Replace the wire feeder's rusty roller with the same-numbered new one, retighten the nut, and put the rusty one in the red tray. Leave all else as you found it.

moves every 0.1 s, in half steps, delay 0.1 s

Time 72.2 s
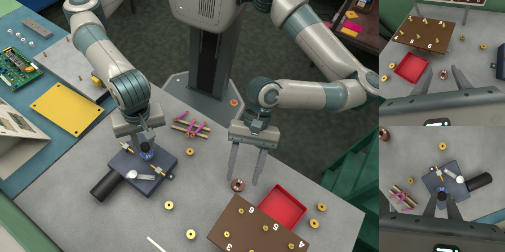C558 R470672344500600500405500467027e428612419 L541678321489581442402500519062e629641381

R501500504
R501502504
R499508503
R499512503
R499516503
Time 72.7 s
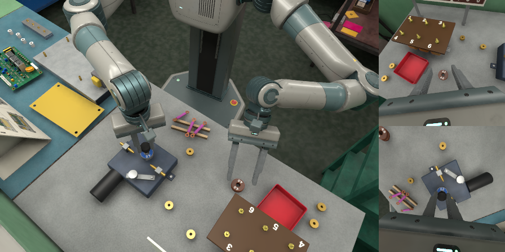C558 R470674344500600500405500467027e428613419 L541678321489581442402500519062e629641381

R499516503
R498512504
hold
hold
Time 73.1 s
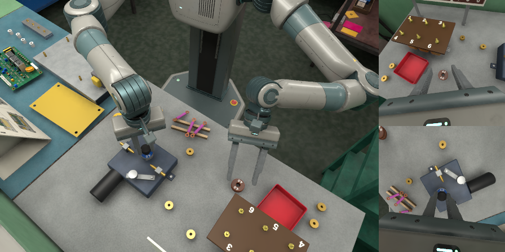C558 R470676344500600500405500467027e428614419 L541678321489581442402500519062e629641381

R501498504500518500500
R501500504500540500500
R501500504500576500500
R501500504500606500500
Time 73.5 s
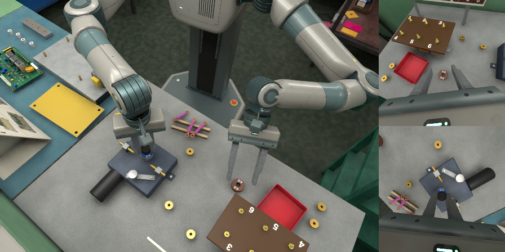C558 R470676344500600500400500497027e428614419 L541678321489581442402500519062e629641381

R499500503500626500500
R498500504500634500500
R498500504500634500500
R498500504500634500500
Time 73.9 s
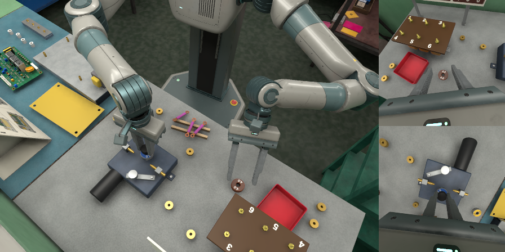C558 R470676344500600500429500570027e428614419 L541678321489581442402500519062e629641381

R498500504500634500500
R498500504500636500500
R498500504500636500500
R499500506500634500500
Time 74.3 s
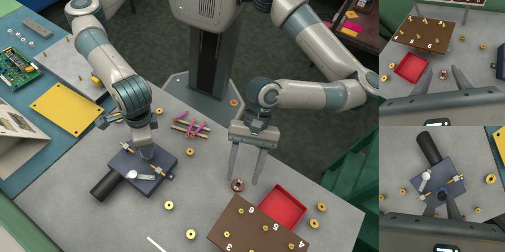C558 R470676344500600500494500600027e428614419 L541678321489581442402500518062e629641381

R497500507500634500500
R497500507500634500500
R497500507500636500500
R497500507500634500500
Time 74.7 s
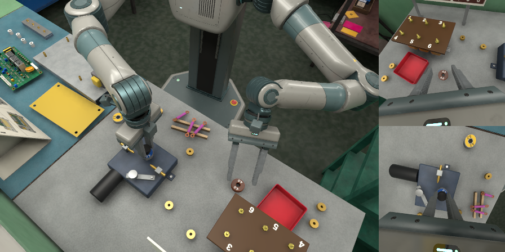C558 R470676344500600500577500564027e428614419 L541678321489581442402500519062e629641381

R497500507500634500500
R497500507500634500500
R498500508500636500500
R498500508500636500500
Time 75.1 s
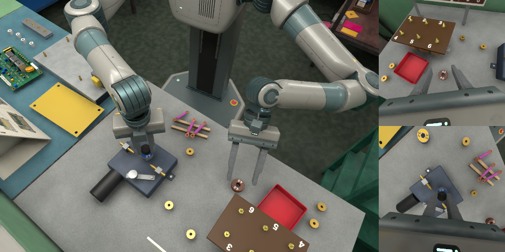C558 R470676344500600500600500497027e428614419 L541678321489581442402500519062e629641381

R498500508500634500500
R500500507500634500500
R500500507500634500500
R500500507500634500500
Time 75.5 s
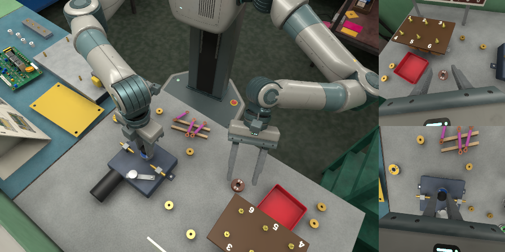C558 R470676344500600500557500418027e428614419 L541678321489581442402500519062e629641381

R500500507500634500500
R500500507500634500500
R500500507500634500500e506512498
R500500507500630500500
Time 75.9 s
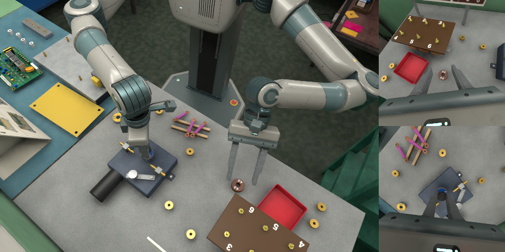C558 R470676344500600500488500401027e428615419 L541678321489581442402500519062e629641381

R502500506500606500500
R501500504500576500500
R501500504500542500500
hold
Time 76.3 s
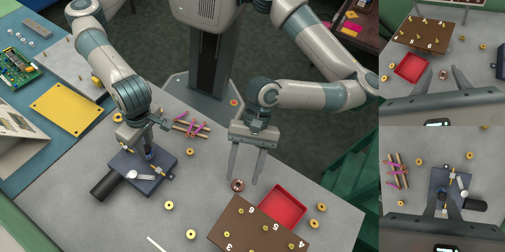C558 R470676344500600500439500421027e428615419 L541678321489581442402500519062e629642380

hold
hold
R501500504500482500513
R501500504500460500500
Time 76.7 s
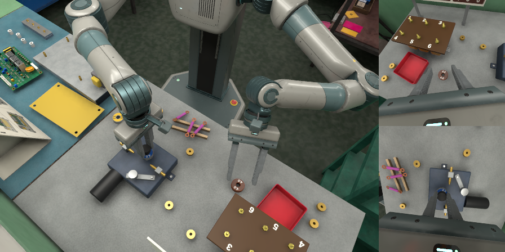C558 R470676344500600500439500421033e428615419 L541678321489581442402500519062e629642380

R501500504500422500500
R498496504500392500500
R498496504500374500500
R499496503500368500500
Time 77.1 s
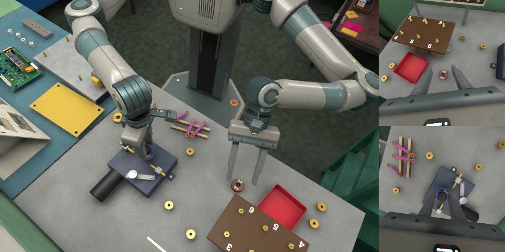C558 R470676344500600500492500400040e428615419 L541678321489581442402500519062e629642380

R499498503500366500500
R499498503500366500500
R499498503500366500500
R499498503500366500500
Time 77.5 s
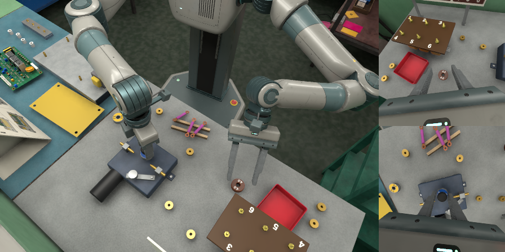C558 R470676344500600500576500434040e428615419 L541678321489581442402500519062e629642380

R499498503500366500500
R499496503499366498500
R499496503499364498500
R499496503500364500500
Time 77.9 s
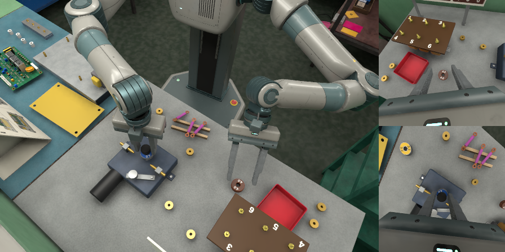C558 R470676344500600500600500501040e428615419 L541678321489581442402500519062e629642380

R499498503500366500500
R499498503500366500500
R499498503500366500500
R499498503500366500500
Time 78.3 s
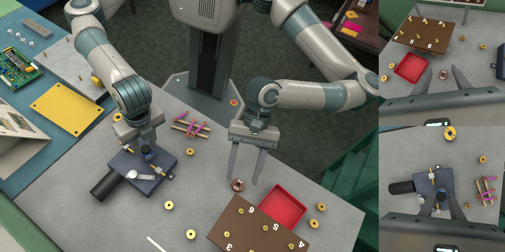C558 R470676344500600500566500575040e428614419 L541678321489581442402500519062e629642380

R499498503500366500500
R499498503500366500500
R499498503500364500500
R498496504500364500500
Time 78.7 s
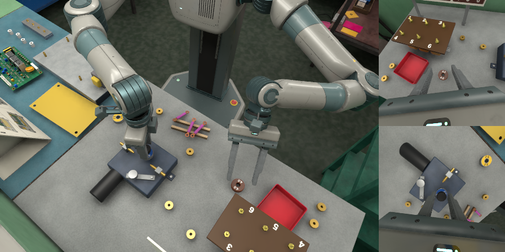C558 R470676344500600500489500599040e428614419 L541678321489581442402500519062e629642380

R498496504500366500500
R499496503500366500500
R499498503500366500500
R499498503500366500500
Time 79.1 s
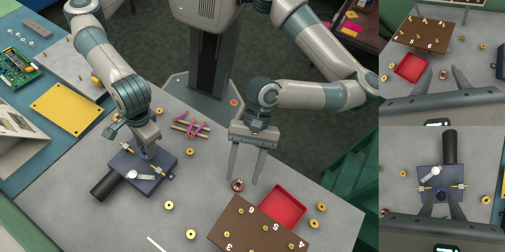C558 R470676344500600500413500550040e428614419 L541678321489581442402500519062e629642380

R499498503500366500500
R499498503500370500500
R499498503500394500500
R499498503500426500460
